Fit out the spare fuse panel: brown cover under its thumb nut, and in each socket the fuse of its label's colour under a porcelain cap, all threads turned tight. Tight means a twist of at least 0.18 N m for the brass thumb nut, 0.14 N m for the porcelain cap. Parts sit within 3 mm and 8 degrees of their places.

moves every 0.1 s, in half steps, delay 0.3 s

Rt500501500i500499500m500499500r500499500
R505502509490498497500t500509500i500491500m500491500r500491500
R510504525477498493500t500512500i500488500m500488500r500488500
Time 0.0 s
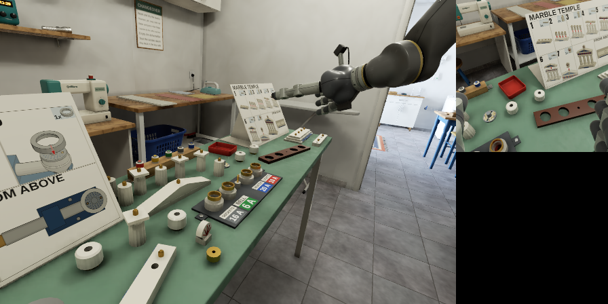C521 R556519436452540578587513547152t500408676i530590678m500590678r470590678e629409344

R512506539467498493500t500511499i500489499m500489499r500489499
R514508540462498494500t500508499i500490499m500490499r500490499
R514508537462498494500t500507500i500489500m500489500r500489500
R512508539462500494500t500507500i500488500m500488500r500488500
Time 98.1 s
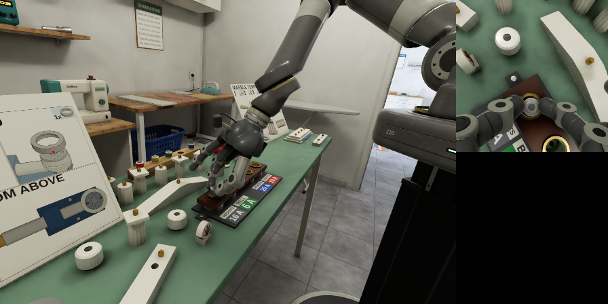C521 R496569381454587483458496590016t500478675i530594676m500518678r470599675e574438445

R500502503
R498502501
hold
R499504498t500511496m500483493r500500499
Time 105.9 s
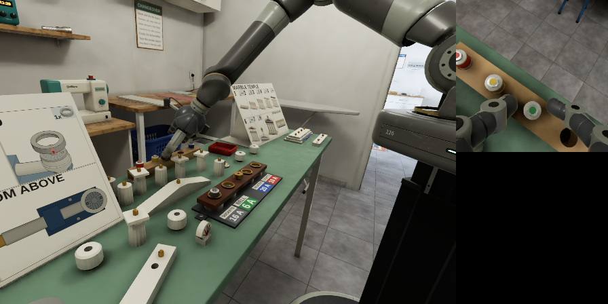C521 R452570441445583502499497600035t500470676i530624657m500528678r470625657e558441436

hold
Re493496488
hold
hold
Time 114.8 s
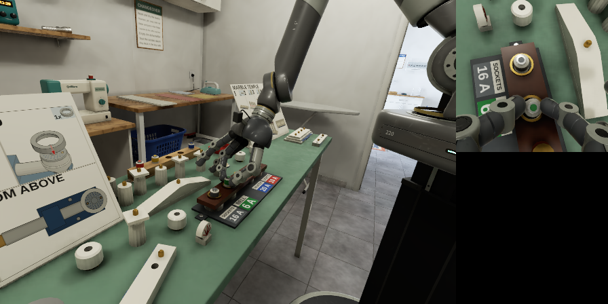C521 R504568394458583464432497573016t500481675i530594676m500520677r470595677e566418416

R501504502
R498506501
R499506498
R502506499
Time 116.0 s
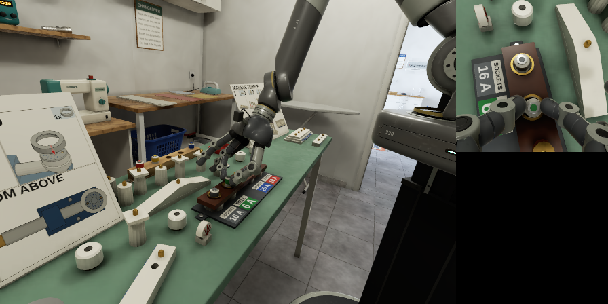C521 R504568394458583464432496573016t500481675i530594676m500520677r470595677e567417416

R527466535
R522480528
R510492513500498500500
hold
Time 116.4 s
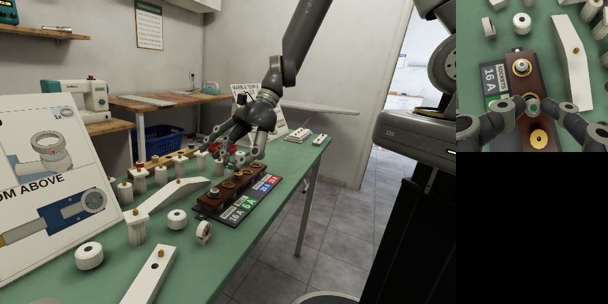C521 R507557397457583465432496573016t500481675i530594676m500520677r470595677e573410409

hold
hold
R483522478
R468542459
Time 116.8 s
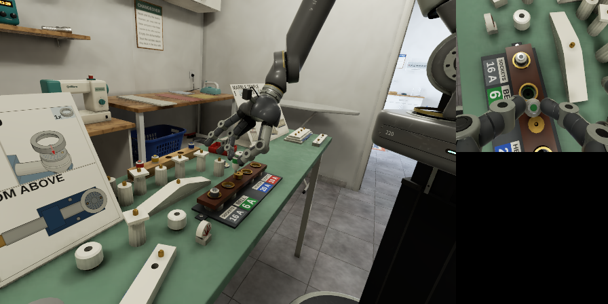C521 R509555400458583464431496573016t500481675i530594676m500520677r470595677e576408408

R475544468
R493536488
R502528499
R500526500e489522529
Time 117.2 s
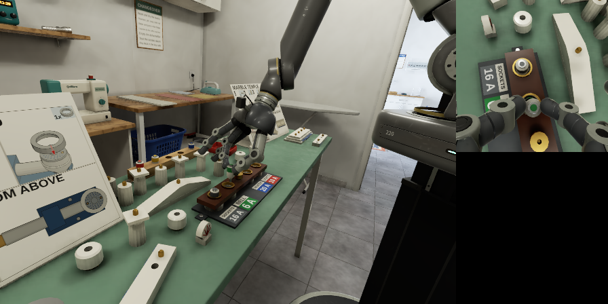C521 R505561395458583464431497572016t500481675i530594676m500520677r470595677e572411410

R499524498
R500516500
R500510500
R500510497
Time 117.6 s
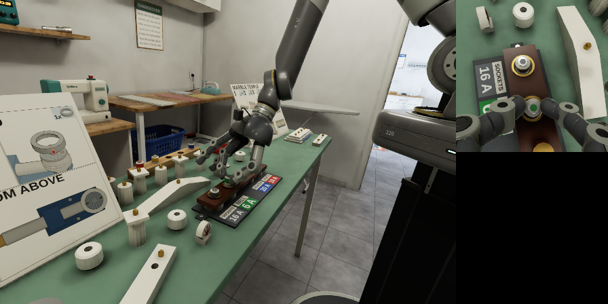C521 R504568394458583464431496573016t500481675i530594676m500520677r470595677e567417416

hold
R503510498
R503510500
R501512502
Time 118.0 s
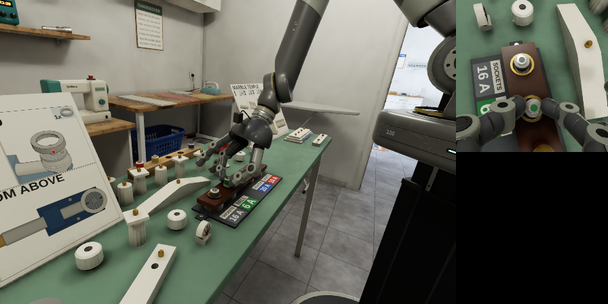C521 R504569394457583464431496573015t500481675i530594676m500520677r470595677e567418418

Rt500510497
R499512498t500511496
hold
R500514497
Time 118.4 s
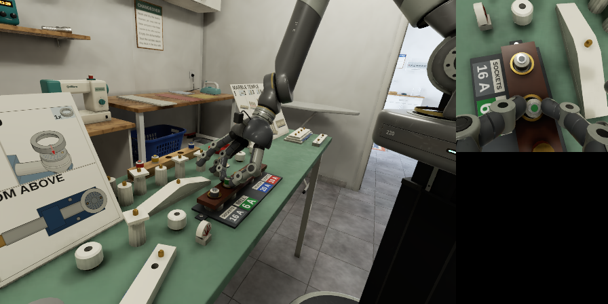C521 R504569394457583464431496573015t500482674i530594676m500520677r470595677e567418418

hold
hold
hold
R502492499
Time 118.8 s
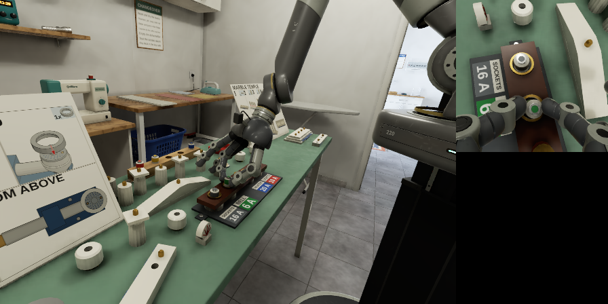C521 R504569394457583464431496573015t500482674i530594676m500520677r470595677e566418418

R502474499
R500454497
R504446502
R516450521
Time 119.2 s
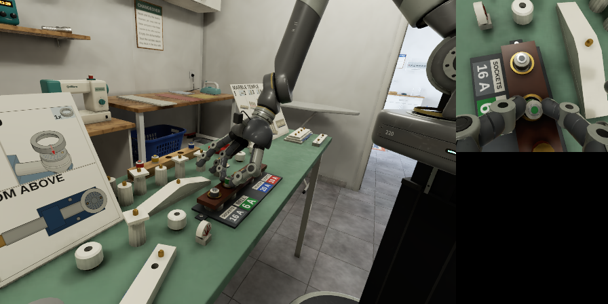C521 R504568394458583464431496573015t500481675i530594676m500520677r470595677e567418417

R527460538
R523476530
R510492513
hold
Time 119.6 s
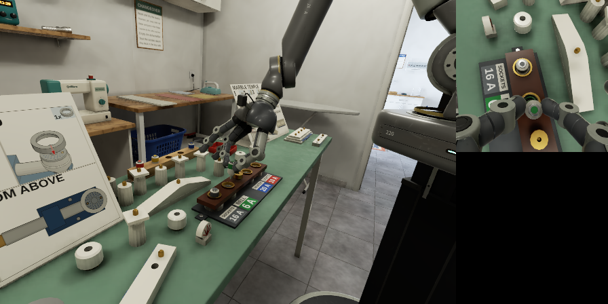C521 R507557397458583465431496573015t500481675i530594676m500520677r470595677e573410410

hold
hold
R483522475508500497500
R464546454515500493500
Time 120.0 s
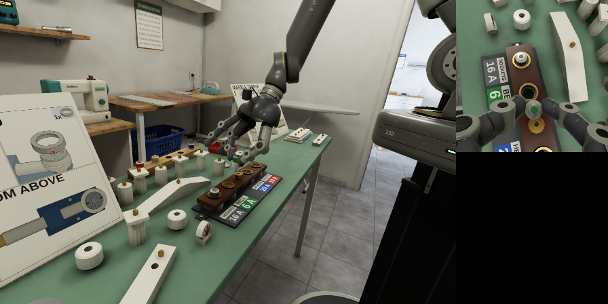C521 R509555400458583464431496573015t500481675i530594676m500520677r470595677e577408409

R472548464514500495500
R493538488
R504530502
R501526502
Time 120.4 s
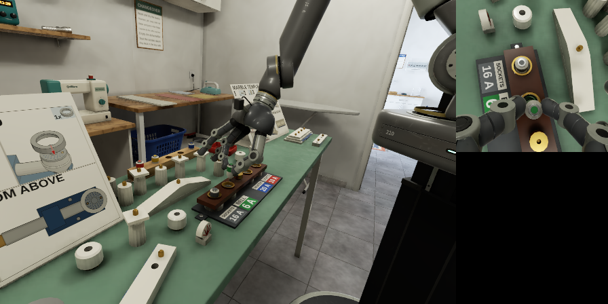C521 R504562394461587470431494572015t500481675i530594676m500520677r470595677e571410408

R497522500
R500516500
R500510500
R499512498
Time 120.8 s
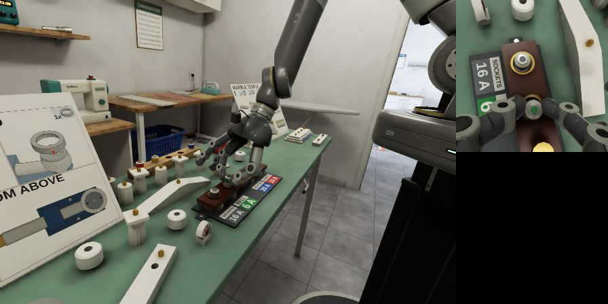C521 R504569394461587471431493572015t500481675i530594676m500520677r470595677e567415412

R502512499
hold
R503514500
R502514503
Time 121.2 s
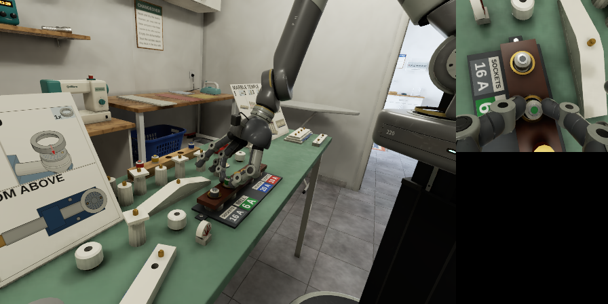C521 R504569394460587471431492572015t500482675i530594676m500520677r470595677e565416414

R500514503
hold
R500516503
R501518502
